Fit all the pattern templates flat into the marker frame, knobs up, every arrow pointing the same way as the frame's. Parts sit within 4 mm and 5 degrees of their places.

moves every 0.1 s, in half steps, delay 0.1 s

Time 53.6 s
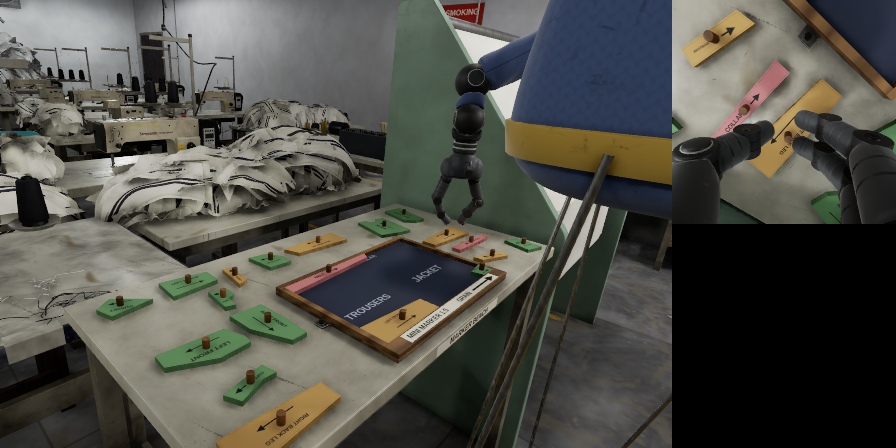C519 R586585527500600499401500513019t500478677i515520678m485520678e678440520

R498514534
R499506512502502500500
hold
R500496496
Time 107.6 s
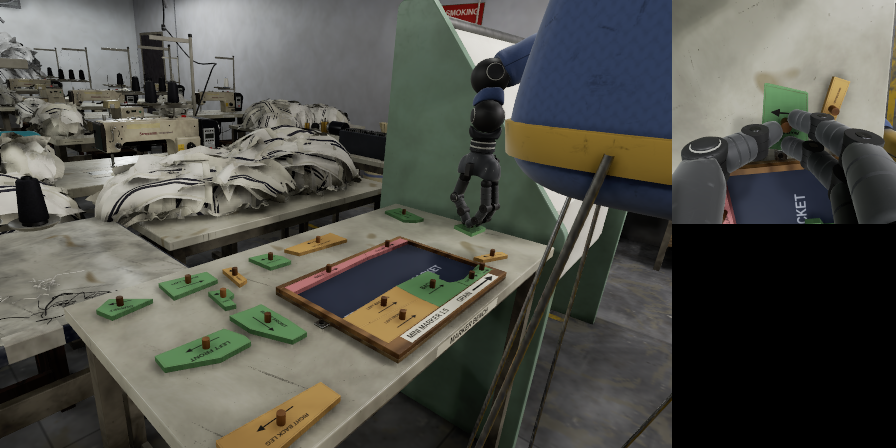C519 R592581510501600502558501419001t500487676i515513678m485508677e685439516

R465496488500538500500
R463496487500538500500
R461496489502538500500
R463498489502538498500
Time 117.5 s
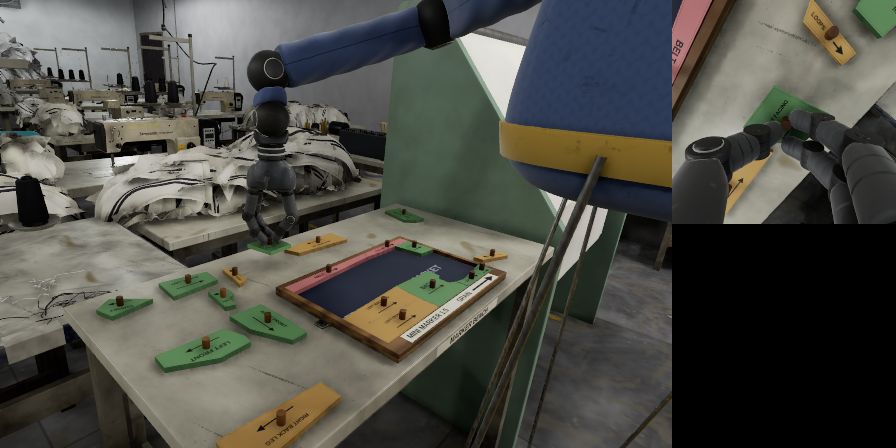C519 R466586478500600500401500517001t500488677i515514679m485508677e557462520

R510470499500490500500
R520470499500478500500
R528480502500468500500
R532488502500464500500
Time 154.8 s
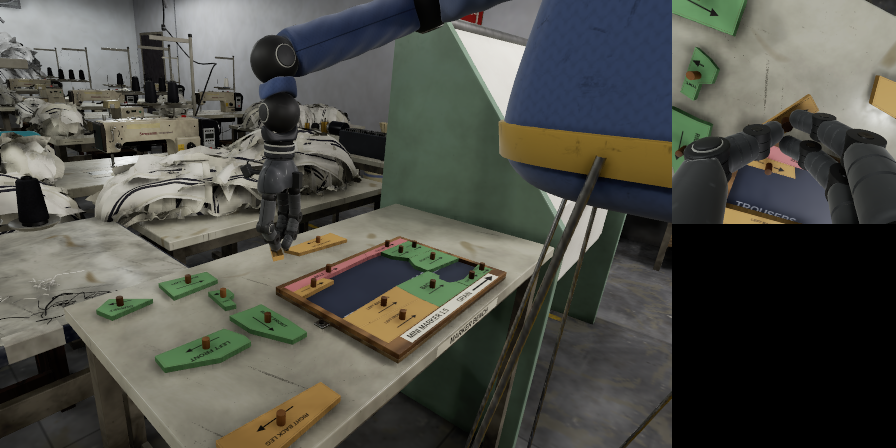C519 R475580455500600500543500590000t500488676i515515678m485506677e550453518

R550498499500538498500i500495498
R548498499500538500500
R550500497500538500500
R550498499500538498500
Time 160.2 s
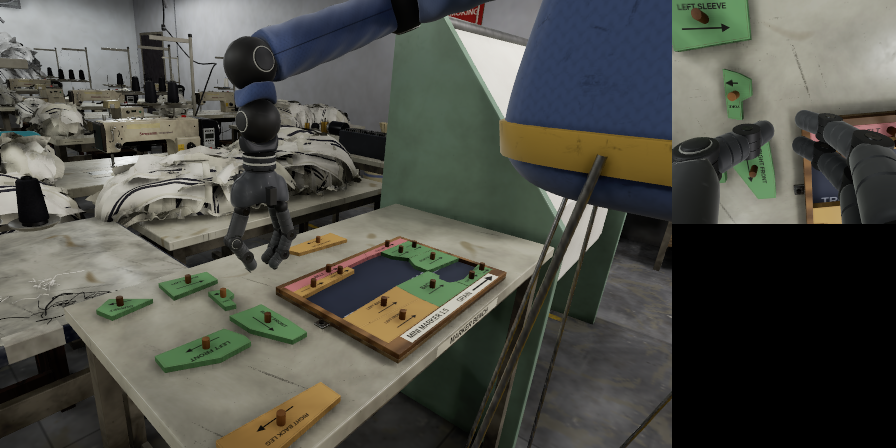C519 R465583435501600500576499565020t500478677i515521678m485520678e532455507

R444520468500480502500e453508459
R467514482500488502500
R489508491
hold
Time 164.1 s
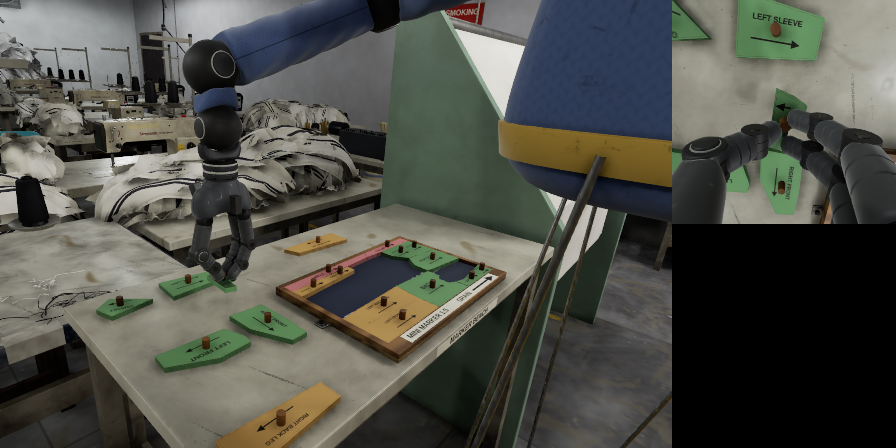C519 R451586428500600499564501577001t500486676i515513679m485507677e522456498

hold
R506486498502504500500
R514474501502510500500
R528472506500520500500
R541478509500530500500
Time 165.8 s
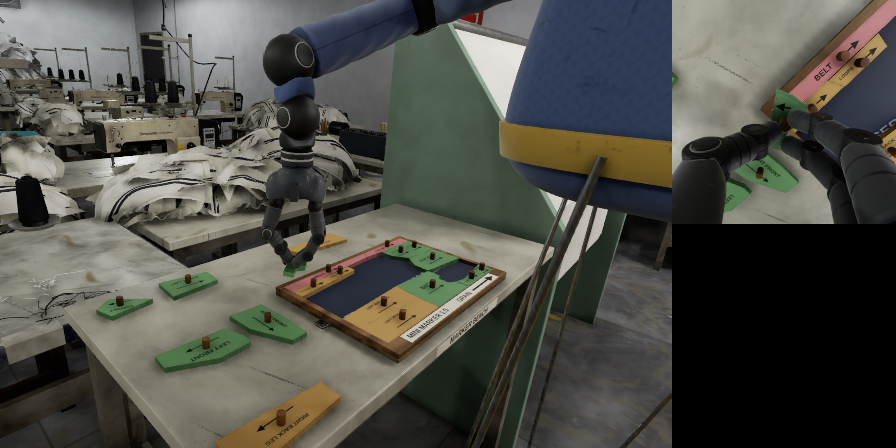C519 R485581438500600500600500497001t500486676i515513679m485507677e546455515

R549498511500538500500
R549498513500538500500
R549498511500538500500e545502519
R547498511500538498500e533480518
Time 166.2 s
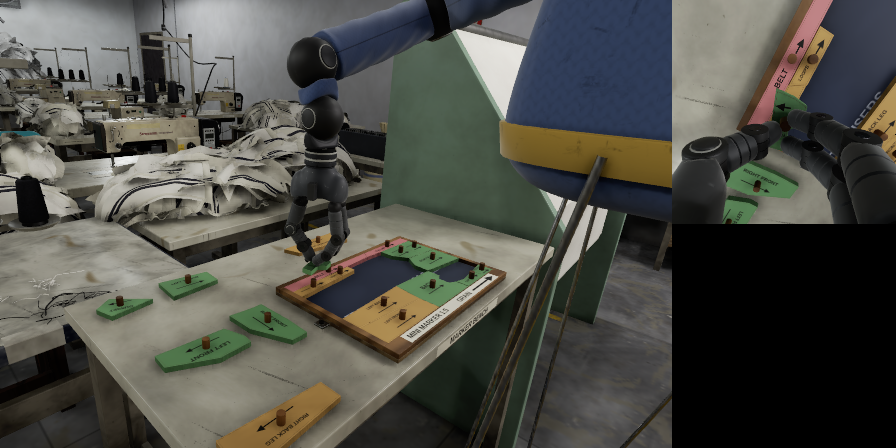C519 R495581441500600500595500469001t500486676i515513679m485507677e556457520

R547498511500538498500e525468516
R549498511500538500500e537482517
R549498511500538500500e549498519
R551498514500538498500e553504520
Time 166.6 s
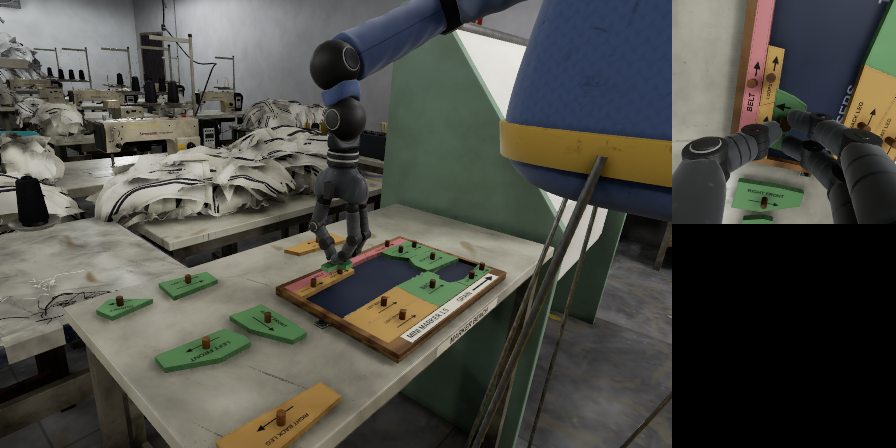C519 R506581444500600500582500443001t500486676i515513679m485507677e563453524

R551498514500538498500e553504518
R549498511500538500500
R549498511500538500500
R549498511500538498500
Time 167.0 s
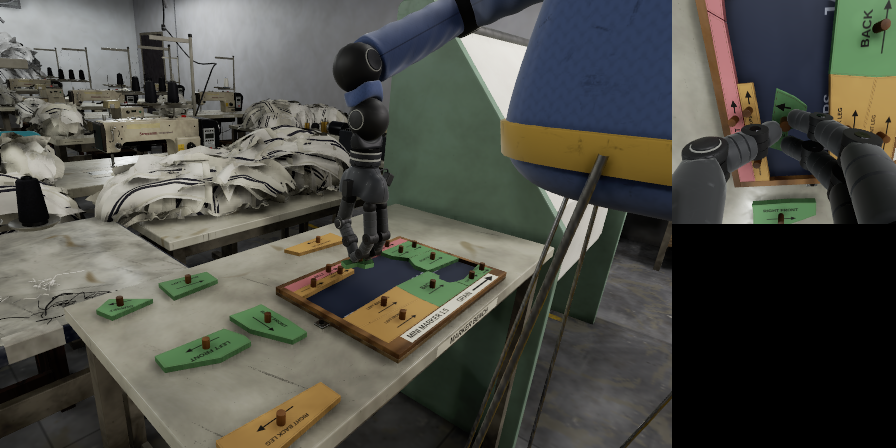C519 R517581447500600500563500422001t500486676i515513679m485507677e574453527

R549498511500538498500
R547498511502538500500
R547498511502538500500
R549498511500538500500e563498512
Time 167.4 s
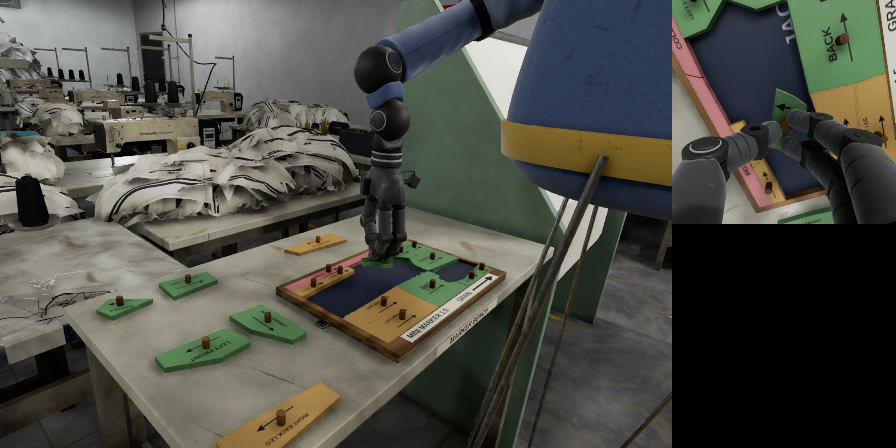C519 R527581451500600500538500407001t500486676i515513679m485507677e585455530

R549498511500538500500e565496513
R549496511500538500500e567498511
R549498511500538498500e567498511
R549498511500538498500e568498509
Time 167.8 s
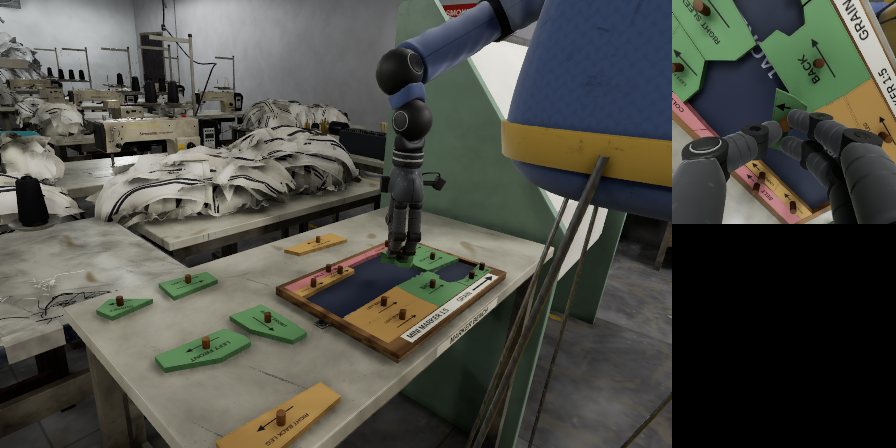C519 R538581454500600500510500400001t500486676i515513679m485507677e597455532

R549498511500538500500e572498505
R549498511500538500500e574498503
R549496511500538500500e574496501
R549498511500538500500e572494499
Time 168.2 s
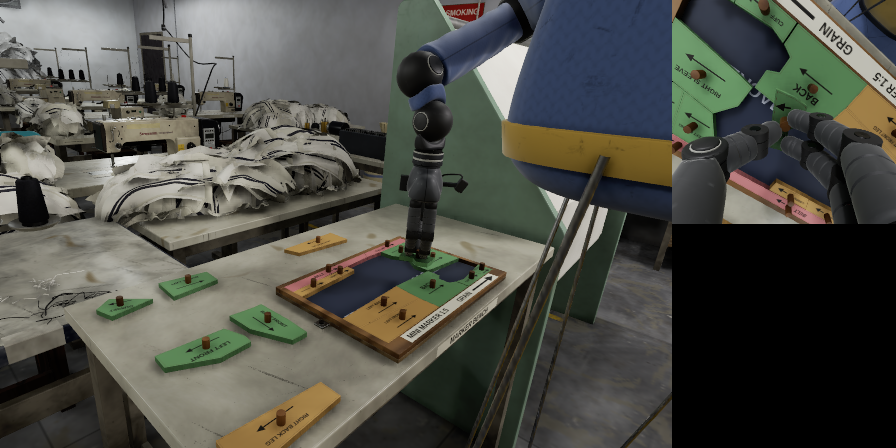C519 R549581457500600500481500402001t500486676i515513679m485507677e611454533

R549498511500538500500e578496497
R547498513500538500500e585506492
R547500511500536500500e583506490
R545506509500534500500
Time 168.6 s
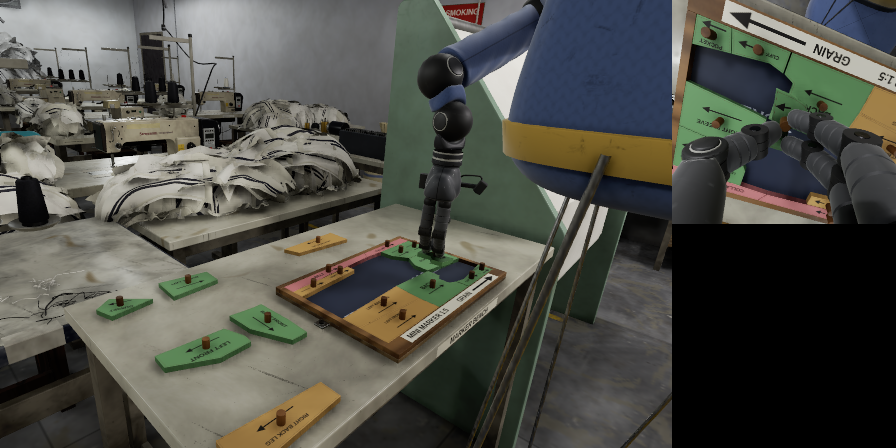C519 R559581460500600500454500411001t500486676i515513679m485507677e626454533

R532522508500524500500
R518538503502514498500
R506534500
R500522496500502500500
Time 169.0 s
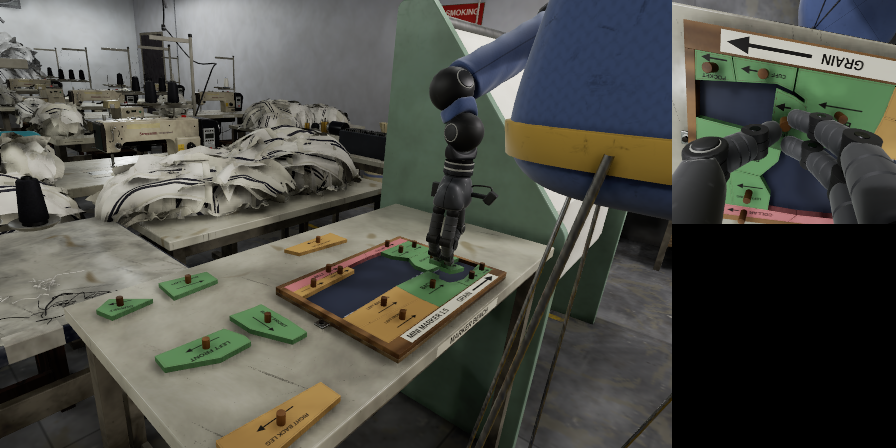C519 R565587462501600500440500420001t500486676i515513679m485507677e635457531

R500508498
R502500496
hold
R500498496
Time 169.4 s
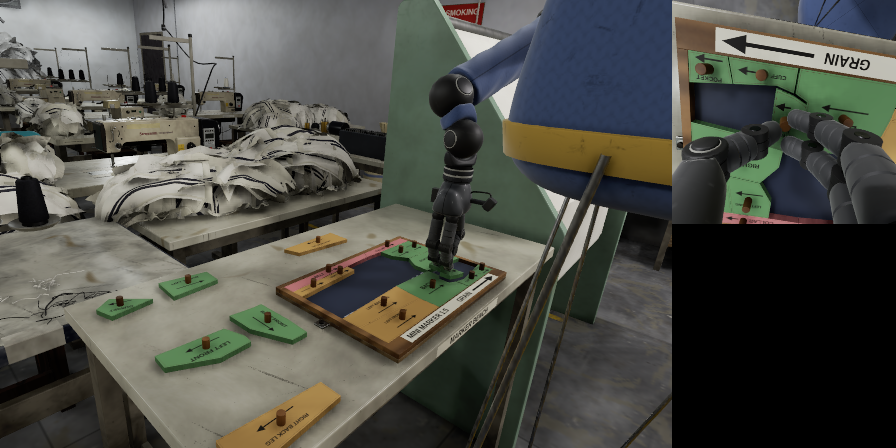C519 R566589462500600500440500420001t500486676i515513679m485507677e636458531

hold
R498500498500500498500
R498502496498500496500
R498504496
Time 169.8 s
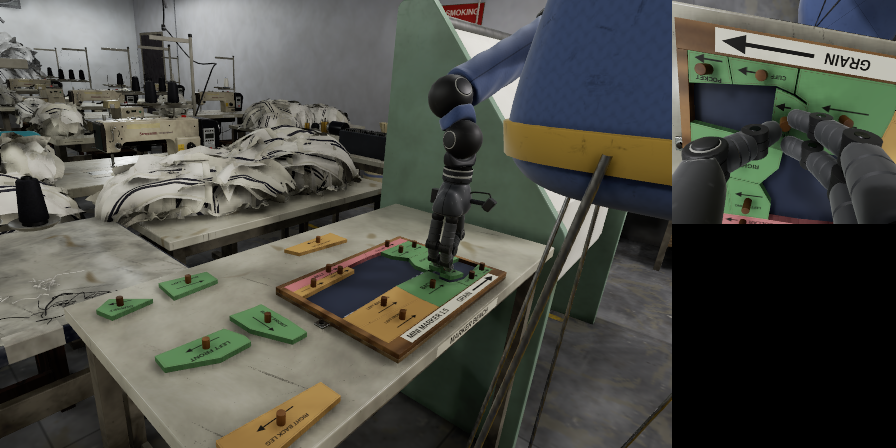C519 R565589462501600500440500420001t500486676i515513679m485507677e635459531

R500504498
R502506498
R500510496
R498508496
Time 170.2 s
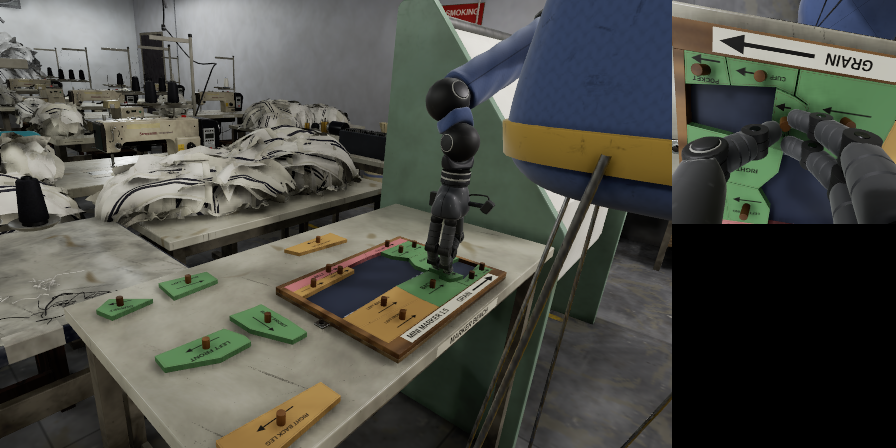C519 R566591462502600499440500420001t500486676i515513679m485507677e634459531

R498506496
R498504494
R500504496
R500500496
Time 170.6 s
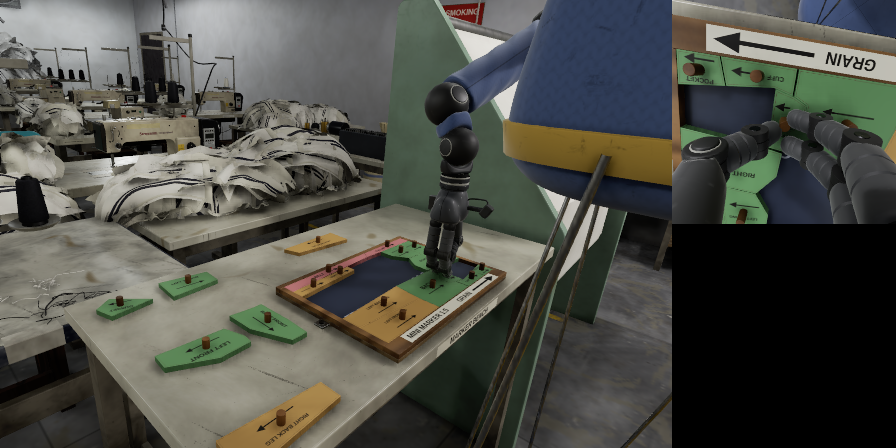C519 R565593461502600499440501420001t500486677i515512678m485507677e633461531

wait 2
Rt500503499i500496499
Rt500501500i500499500
Rt500499500i500501500m500501500
Rt500498500i500502500m500503500
Rt500497500i500504500m500504500
Rt500497500i500504500m500504500
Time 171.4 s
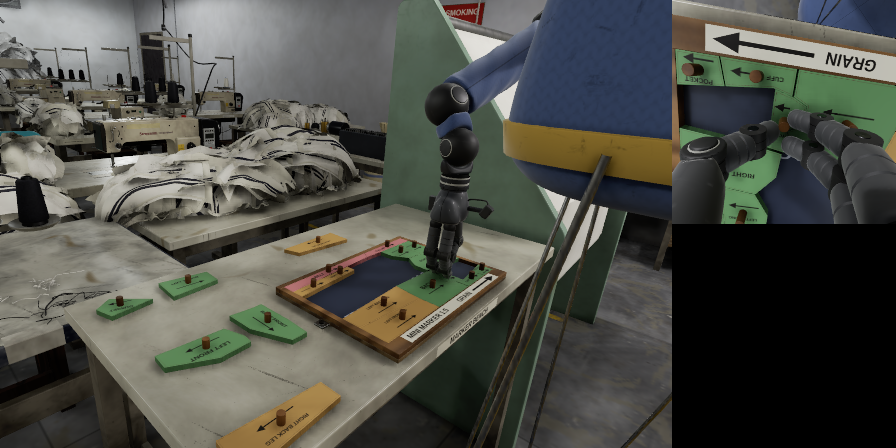C519 R565593461502600499440500420005t500484677i515513678m485509677e633461531

Rt500497500m500503500
R500498498t500499500m500505501
R500496498t500498500i500503500m500507501
R500484498t500497500i500504500m500507501
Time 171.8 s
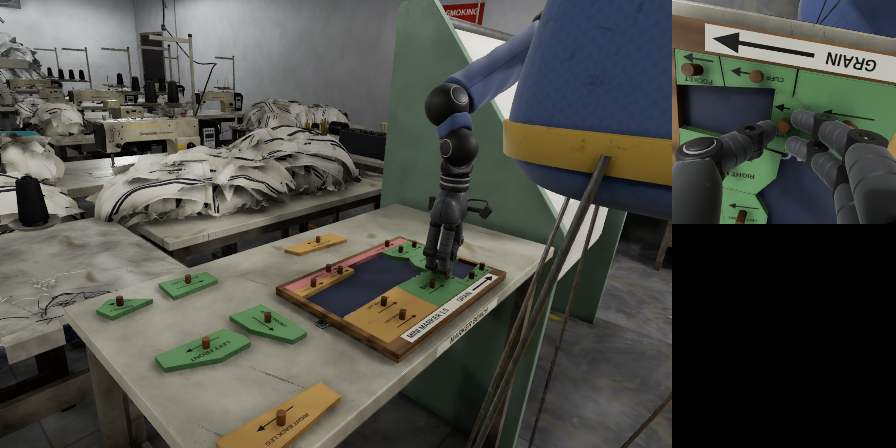C519 R565593461502600499440500420012t500481677i515517678m485514677e633461531

R496470498500498500500m500506500
R483454507500494500500m500503500e500470506
R465446518502488500500
R440460532502478500500
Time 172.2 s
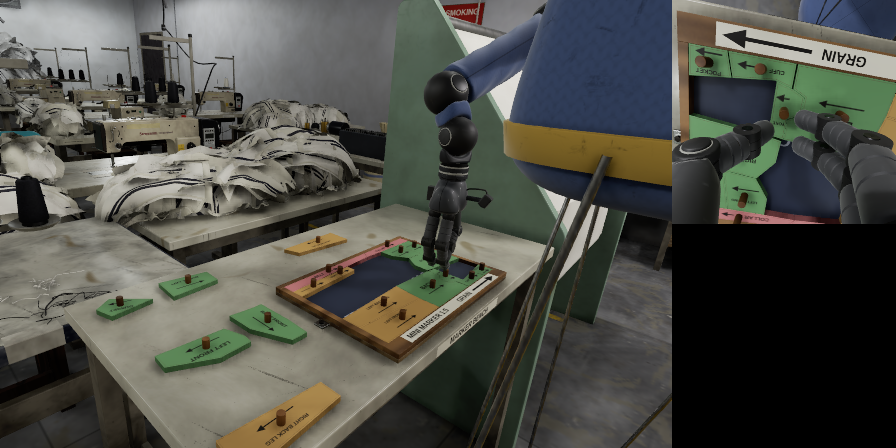C519 R563586463502600499443500418019t500478677i515520678m485520678e633458531

R421480545500468500500
R412494550500466500500e453484507
R410496552500466500500e446486504
R408496550500466500500e446488504
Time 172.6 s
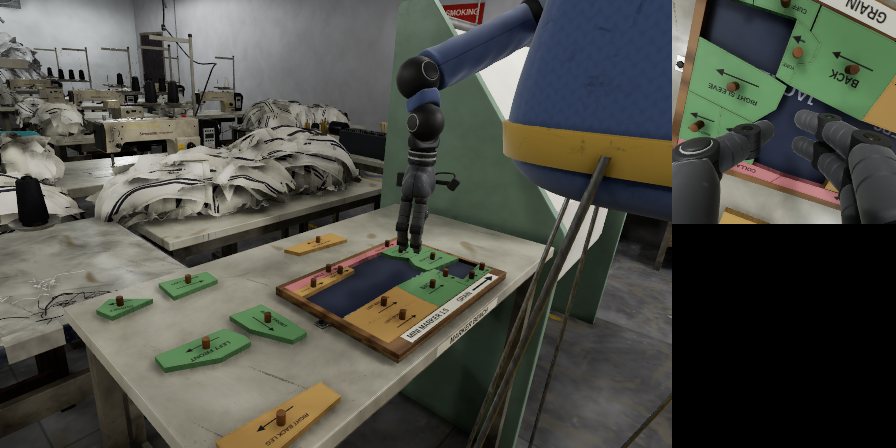C519 R546583473501600499463500407020t500478677i515521679m485520678e624453533

R410496550502466502500e448488502
R410496550502464502500
R412498550502464502500
R410496550502466502500
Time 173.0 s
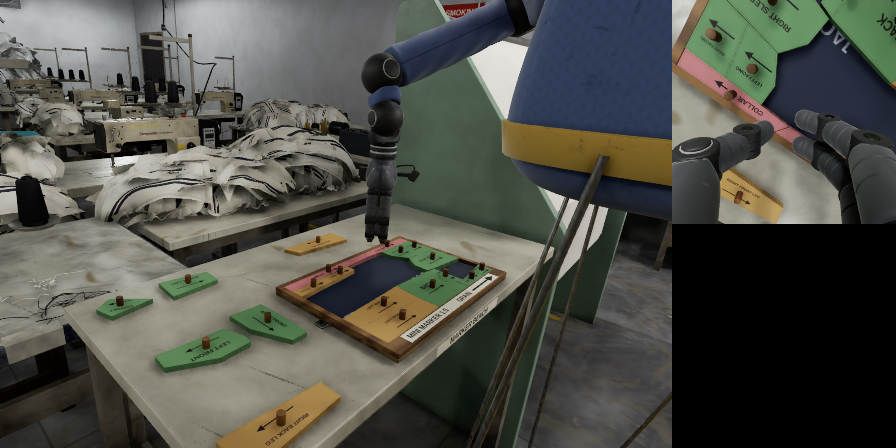C519 R526583484501600500489500401020t500478677i515521679m485520678e610451534

R410496550500466502500e442492496
R410496550500466502500e436490494
R412500550502466502500e440492494
R414508548502468502500
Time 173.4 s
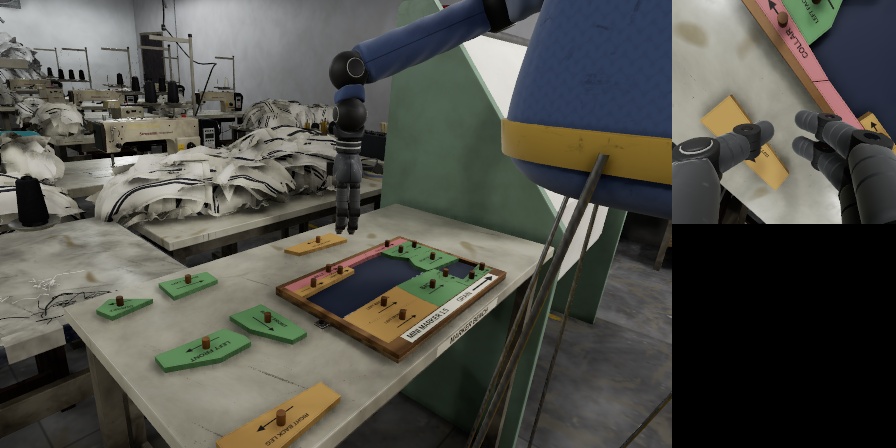C519 R507583496501600499514499401020t500478677i515521679m485520678e597449533

R421518545502470502500
R442520532502478502500
R469516516502486502500
R488508505
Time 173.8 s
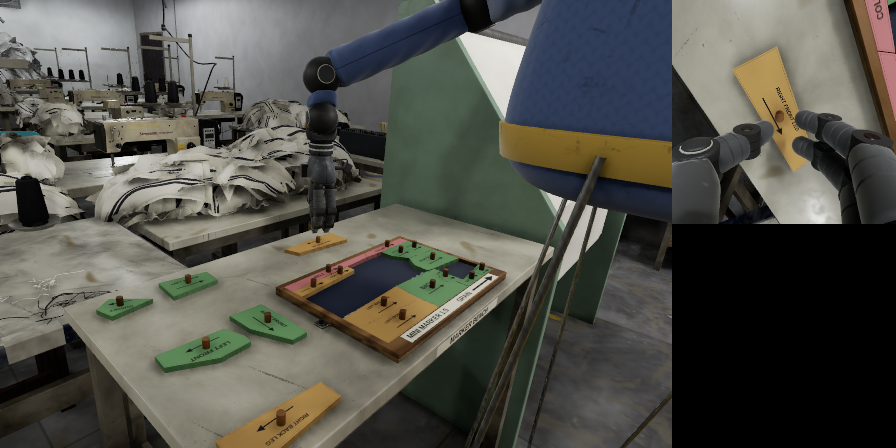C519 R492587505500600500533500406020t500478677i515521679m485520678e585450531

hold
hold
hold
R500506496
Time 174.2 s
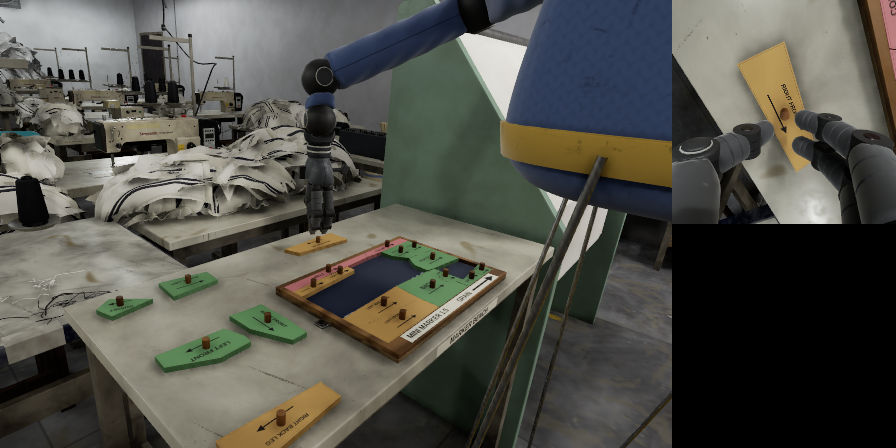C519 R491588506500600500535500406020t500478677i515521679m485520678e583450531

R500516498t500504499i500496499m500497500
R502524498i500497499m500498500
R502526498t500503500i500497500m500497500
R502522496t500502499i500498499
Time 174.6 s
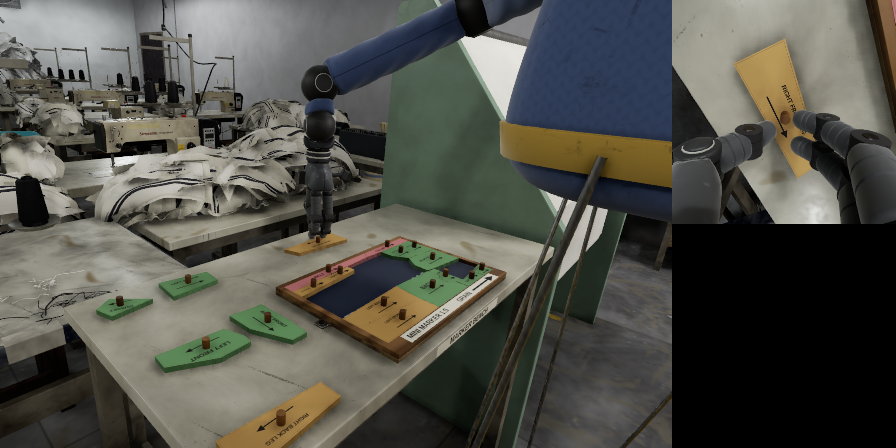C519 R491592506500600500535500406014t500481676i515518678m485518678e583453530

R500512496t500499500i500501500m500501500
R498504498t500500501i500499500m500499500
Rt500500501
Rm500499500
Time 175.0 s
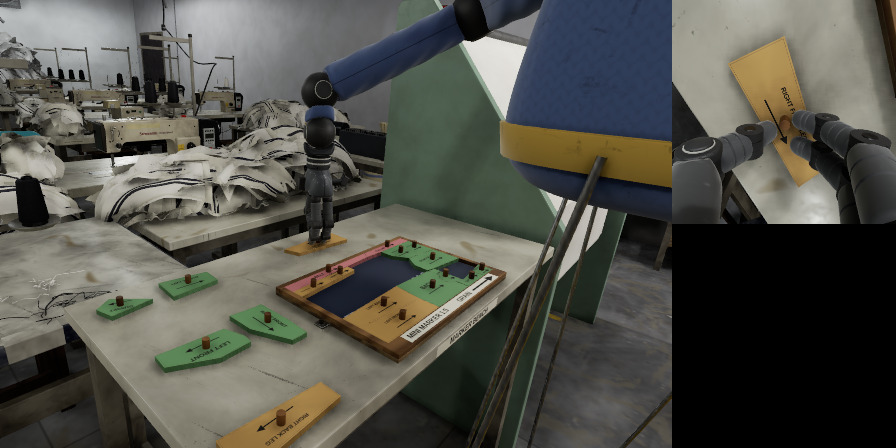C519 R491595506500600500535500406014t500481677i515517678m485517678e582455530

Rt500505499i500497500m500496500
Rt500506499i500495500m500495500
Rt500506500
Rt500505500i500495500m500495500
Rt500499500i500501500m500495500
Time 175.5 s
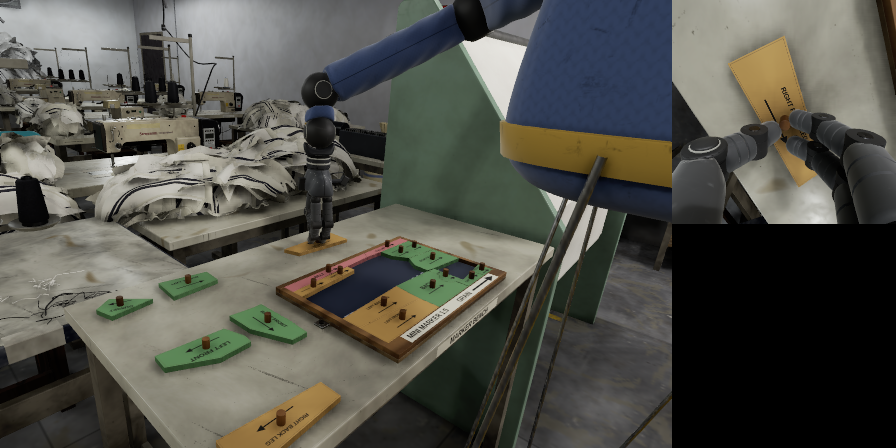C519 R491595506500600500535500406005t500486677i515514678m485513678e582455530

Ri500500499m500495500
Rt500504499i500496499m500500499
Rt500507498i500495499m500500499
Ri500495499m500500499
